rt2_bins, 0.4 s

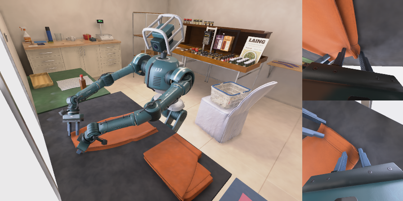R 683 -69 819, 29 48 -83, 77 -63 -10, 36. L 681 77 818, 29 -47 -83, 76 64 -11, 40. Base. Camera 765 750 1487, -56 -65 -51, -77 63 5

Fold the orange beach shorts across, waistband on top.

0 125 131 128 128 128 128 199 124 124 127 127 128 129 194 128 128 128
